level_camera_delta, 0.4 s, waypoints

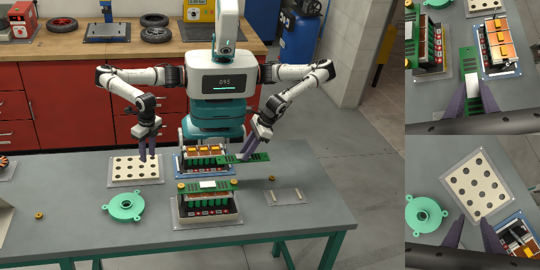R -186 962 1186, -3 100 3, 57 -1 82, 40. L 211 958 1208, -38 92 -6, -15 0 99, 31. Base. Camera 1094, 2 58 81, 100 -4 0

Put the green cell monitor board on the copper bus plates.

R395510438483546485500 L395483560500501500492 B500500500
